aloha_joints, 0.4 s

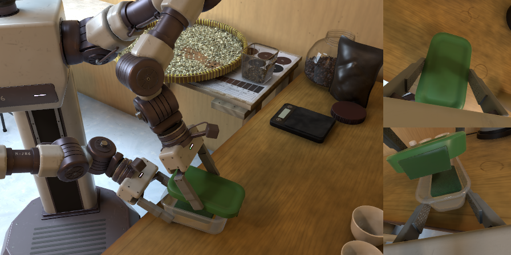R joints 75 -17 -113 92 -2 -53 -83, 409 366 19, 49 77 -41, 85 -53 0, 76. L joints -37 138 23 131 -67 -11 38, 443 427 103, 27 42 -87, 84 -54 0, 97. Torso joints 540. Camera 1045 280 738, -79 15 -60, 18 98 1
[-0.652, 2.407, 0.407, 2.278, -1.168, -0.196, 0.668, 0.93, 1.310, -0.297, -1.972, 1.609, -0.038, -0.927, -1.449, 0.73, 0.540]

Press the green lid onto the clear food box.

[-0.715, 2.396, 0.487, 2.307, -1.218, -0.208, 0.737, 0.82, 1.311, -0.297, -1.975, 1.611, -0.033, -0.928, -1.450, 0.63, 0.540]
